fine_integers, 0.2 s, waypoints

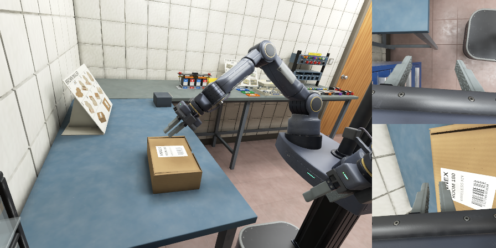R 730 -119 150, 71 1 -71, -71 -2 -71, 16. L 418 286 182, 17 -42 -89, -98 -3 -17, 72. Base. Camera 858 569 516, -24 -87 -42, -97 22 10
73030,-11907,14976,-17764,17365,-7228,1574,41812,28596,18210,20402,-20478,6400,7224,0,0,0

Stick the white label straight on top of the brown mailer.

71114,-16379,17696,-17773,17371,-7224,5574,41848,28516,18218,20411,-20478,6377,7224,9,-14,0
